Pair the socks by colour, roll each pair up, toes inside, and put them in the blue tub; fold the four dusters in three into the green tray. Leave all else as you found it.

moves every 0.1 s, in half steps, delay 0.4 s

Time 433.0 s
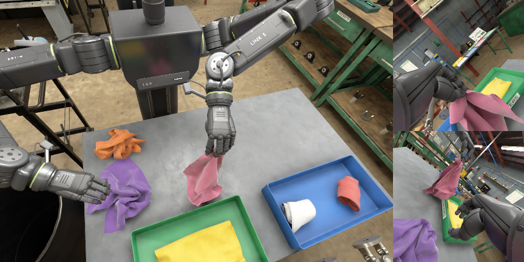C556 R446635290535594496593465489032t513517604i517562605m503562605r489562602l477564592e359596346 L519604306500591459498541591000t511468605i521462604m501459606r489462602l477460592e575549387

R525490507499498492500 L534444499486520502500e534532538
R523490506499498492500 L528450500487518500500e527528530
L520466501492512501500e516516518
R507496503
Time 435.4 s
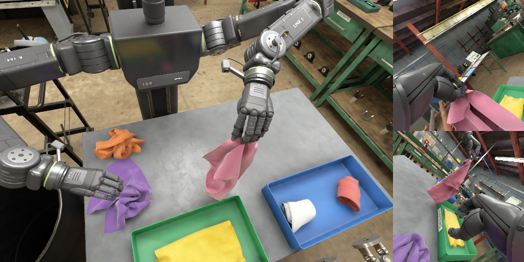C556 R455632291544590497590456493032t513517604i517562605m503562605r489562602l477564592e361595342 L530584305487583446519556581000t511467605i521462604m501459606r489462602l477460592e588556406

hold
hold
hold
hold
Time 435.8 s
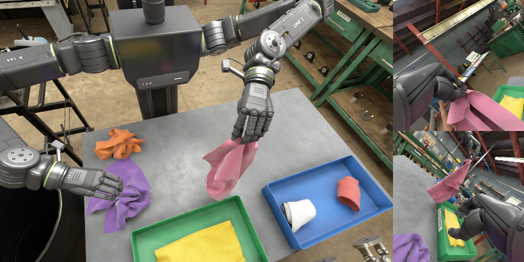C556 R455632291544590497590456493032t513517604i517562605m503562605r489562602l477564592e361595342 L530584305487583446519556581000t511467605i521462604m501459606r489462602l477460592e588556406

hold
hold
hold
hold
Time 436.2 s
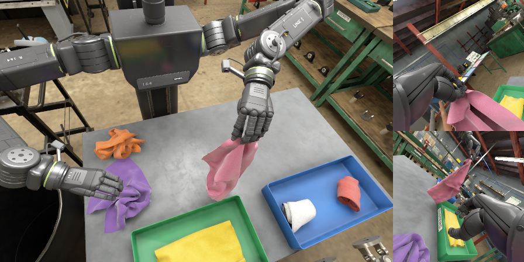C556 R455632291544590497590456493032t513517604i517562605m503562605r489562602l477564592e361595342 L530584305487583446519556581000t511467605i521462604m501459606r489462602l477460592e588556406

hold
hold
hold
hold
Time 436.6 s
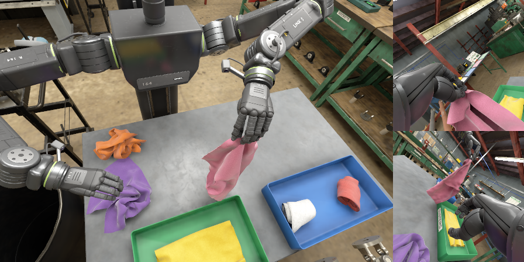C556 R455632291544590497590456493032t513517604i517562605m503562605r489562602l477564592e361595342 L530584305487583446519556581000t511467605i521462604m501459606r489462602l477460592e588556406

hold
hold
hold
hold
hold
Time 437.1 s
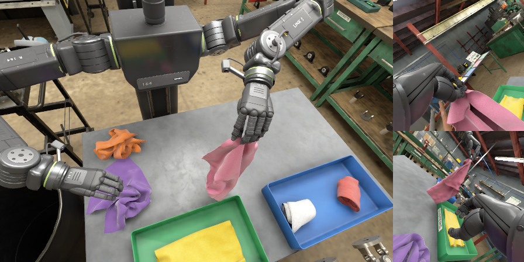C556 R455632291544590497590456493032t513517604i517562605m503562605r489562602l477564592e361595342 L530584305487583446519556581000t511467605i521462604m501459606r489462602l477460592e588556406

hold
B499500500
B491503500
B476508500
B462513501
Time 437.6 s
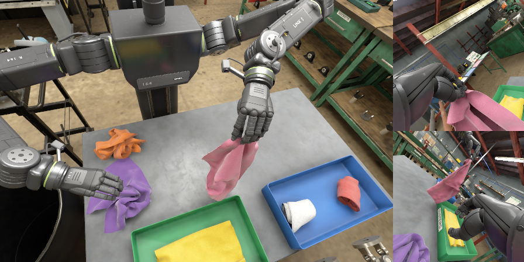C556 R455632291544590497590456493032t513517604i517562605m503562605r489562602l477564592e361595342 L530584305487583446519556581000t511467605i521462604m501459606r489462602l477460592e588556406

B452516501
B447517501
B449516501
L501504493500500500500 B457514501
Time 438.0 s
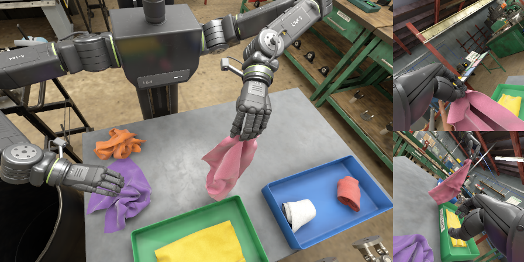C556 R454633296544590498590456492032t513517604i517562605m503562605r489562602l477564592e361595347 L529585310487583446519555581000t511467605i521462604m501459606r489462602l477460592e588556410

R502504491502500501500 L502504488 B470510501
R501504493 B485505500
hold
hold
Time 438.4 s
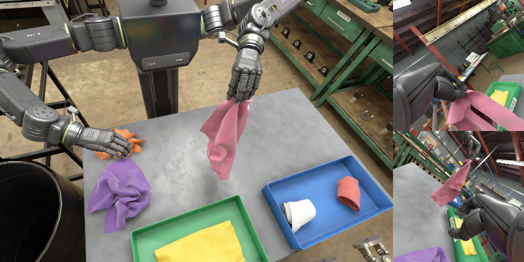C556 R454631324544590496590456493032t513517604i517562605m503562605r489562602l477564592e361595373 L529584338487583445519556581000t511467605i521462604m501459606r489462602l477460592e588556437

hold
hold
hold
hold
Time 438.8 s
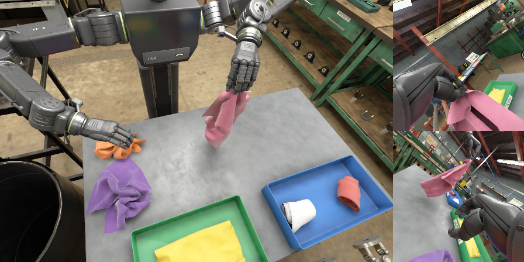C556 R454632327543590497590457493032t513517604i517562605m503562605r489562602l477564592e361595377 L530584341487583445518556581000t511467605i521462604m501459606r489462602l477460592e588556441

hold
hold
hold
hold
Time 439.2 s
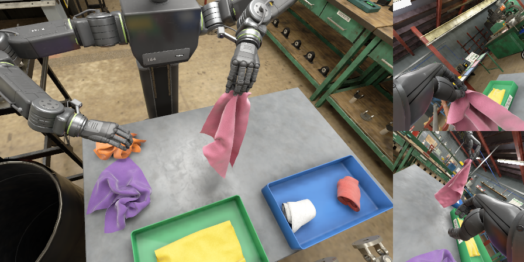C556 R454632327543590497590456493032t513517604i517562605m503562605r489562602l477564592e360595377 L529584340487583445519556581000t511467605i521462604m501459606r489462602l477460592e588556441

hold
Re500512500 Le498500496
Re500520497
hold
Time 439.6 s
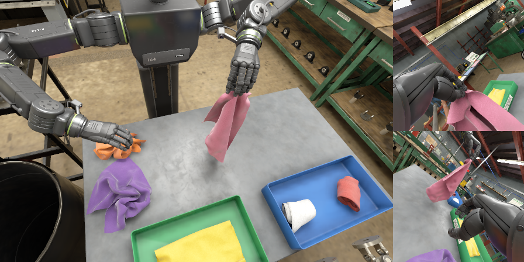C556 R454632326543590497590457493032t513517604i517562605m503562605r489562602l477564592e360595377 L529585340487583446519556581000t511467605i521462604m501459606r489462602l477460592e588556441

Re500522500 Le498502499
Re500524500 Le501500496
hold
Re500524500 Le503500497
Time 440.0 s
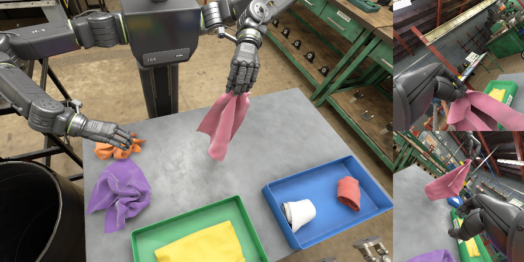C556 R454632326543590497590457493032t513517604i517562605m503562605r489562602l477564592e360597377 L529585340487583445519556581000t511467605i521462604m501459606r489462602l477460592e588557441

hold
Re503528500 Le501502498
Re502528501
Re504536501
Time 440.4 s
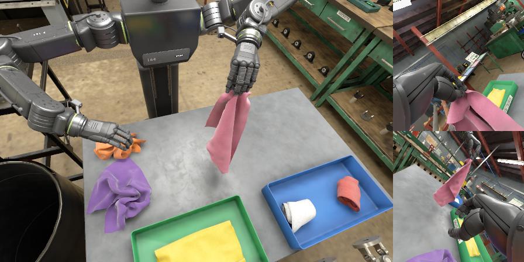C556 R454632326543590497590457493032t513517604i517562605m503562605r489562602l477564592e360600377 L529584340487583445519556581000t511467605i521462604m501459606r489462602l477460592e588557441

R500498503e506538499
Rt500498500i500502500m500501500r500502500l500502500e504538501
R504498501503504497500t500496500i500504500m500504500r500504500l500504500 L502498501500498500500
R510496500508508493500 L501496498500494500500
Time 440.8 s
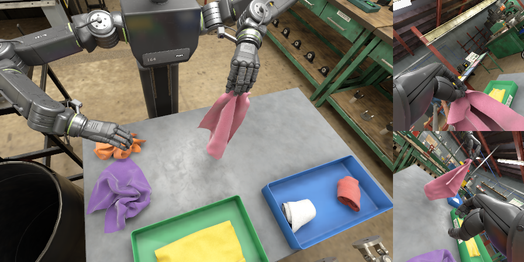C556 R454632326543590497590457493032t513517604i517562605m503562605r489562602l477564592e360605377 L529584340487583445519556581000t511467605i521462604m501459606r489462602l477460592e588557441

R514496498510512490500 L501496496500492500500
R517496498513514487500 L499496494500490500500
R518496499514516486500 L501496493500488500500
R521496499515518484500 L501496493500488500500
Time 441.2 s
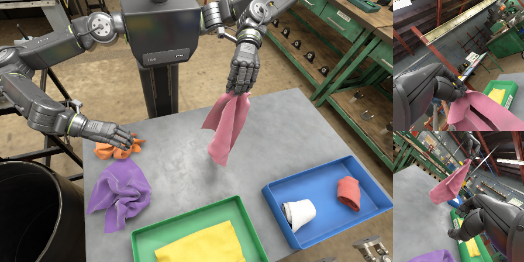C556 R455632326545589498589455491038t513514604i517565605m503565605r489565602l477567592e361610378 L530584340488583445518556581000t511467605i521462604m501459606r489462602l477460592e588557441

R521496499517518485500 L501496493498486499500
R522496498518518484500 L501496493498486499500
R522494498518520484500 L499496492500486500500
R525494497519522482500 L500496490499486502500
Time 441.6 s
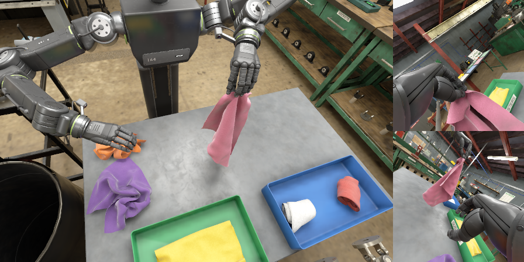C556 R458631326550586501585451481040t513513604i517566605m503566605r489566602l477568592e361610378 L530584338491583445513556582000t511467605i521462604m501459606r489462602l477460592e587556439

R527494499519522479500 L500496490500484500500e482482481
R527496499521522481500 L502496488498484499500e479480481
R527496499521522481500 L502496488498482499500
R528496497522524479500 L502494488500482500500
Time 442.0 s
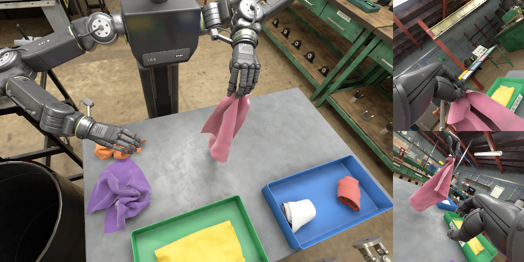C556 R462631325558581504577446466040t513513604i517566605m503566605r489566602l477568592e361612377 L530584336496583444506556583000t511467605i521462604m501459606r489462602l477460592e585554436

R530496498522526479500 L502494488500482500500
R531496497522526479500 L502494488500482500500
R528494497521524481500e508494486 L502496488498484499500
R526494500519520482500 L500496490500486500500
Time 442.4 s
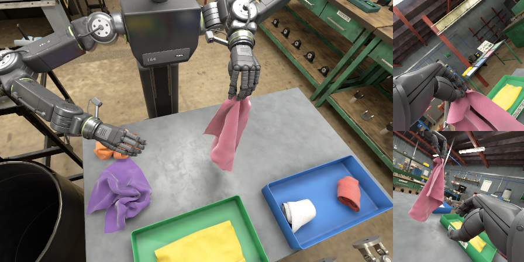C556 R467630324568573505565443449040t513513604i517566605m503566605r489566602l477568592e362612377 L530583334501583444498556583000t511467605i521462604m501459606r489462602l477460592e582551433

R523494503518518484500e510512490 L501496493500486500500
R527494504518518484500e513546497 L499496492500486500500
R530494501519522479500 L500496490498484499500
R531494497523526478500 L502496488500482500500
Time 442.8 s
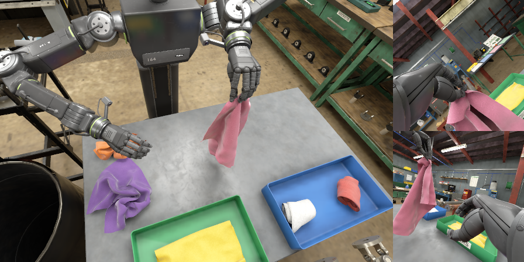C556 R472629323577564503549444433040t513513604i517566605m503566605r489566602l477568592e363612375 L531582331507583444490556582000t511467605i521462604m501459606r489462602l477460592e578549430

R528496494523528478500 L503496487500480500500
R528496494523528478500 L503496487500480500500
R528496497523528478500 L501496486500482500500
R530496498523526478500 L500494487500482500500
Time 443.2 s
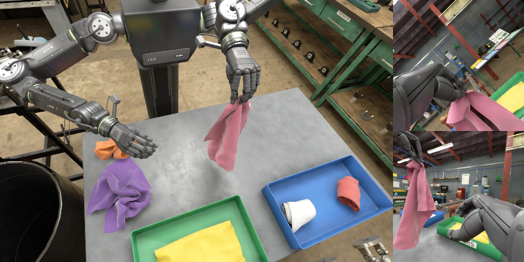C556 R478628323584554501533449421040t513513604i517566605m503566605r489566602l477568592e367623375 L531582329513583445482556581000t511467605i521462604m501459606r489462602l477460592e574547426

R531494499523526478500 L500496487500482500500
R531494499522526479500 L502494488498482499500
R531494499522524479500 L502496488498484499500
R530496501521524481500 L502494488498484499500e471490482
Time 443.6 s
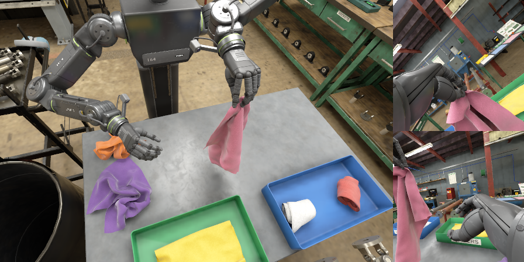C556 R482627322589544495516457411040t513513604i517566605m503566605r489566602l477568592e374638377 L531581327518583447474556579000t511467605i521462604m501459606r489462602l477460592e571545423

R528496500521522481500 L502496488500484500500e471490482
R528496500519522482500 L502496488500484500500e468488482
R527496501519520482500 L500496490500484500500e467488484
R526496500518520484500 L500496490500486500500e466486488
